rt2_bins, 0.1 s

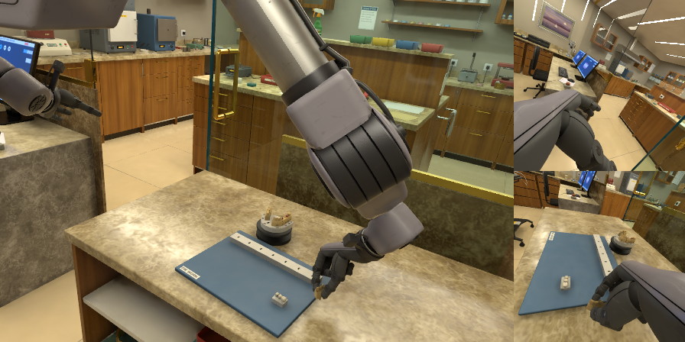R 239 -459 50, -28 19 -94, 82 55 -14, 0, tips 14 36 124, 21 58 125, 5 45 63, -12 42 56, -28 39 51. L 422 216 310, 80 -37 -47, -43 -90 -3, 96, tips 15 12 123, 26 -105 124, 5 -106 125, -16 -106 122, -40 -102 103. Base. Camera -429 -424 580, 90 18 -39, 23 -97 9

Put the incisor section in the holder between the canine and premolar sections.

0 136 134 129 126 130 115 255 128 128 128 128 128 128 128 128 128 128 128 128 128 128 128 128 128 128 128 128 128 0 128 128 128 128 128 128 128 128 128 128 128 128 128 128 128 128 128 128
